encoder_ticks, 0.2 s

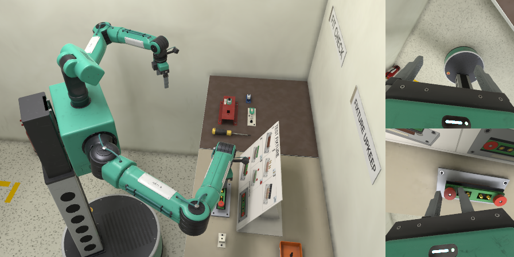R joints 82 59 -94 108 -97 82 -120, 543 -319 62, -1 0 -100, -18 -98 0, 35. L joints 96 62 -84 120 98 -98 59, 484 291 228, 0 0 -100, 0 -100 0, 110. Torso joints 620. Base. Camera 41 -1209 1437, 26 65 -71, 92 -39 -2
2984,2724,982,3279,947,2977,681,35,3142,2753,1087,3414,3163,934,2717,110,620,0,0,2048

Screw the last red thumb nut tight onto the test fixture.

2984,2725,983,3280,947,2976,680,13,3142,2753,1087,3414,3163,933,2717,110,620,0,0,2048
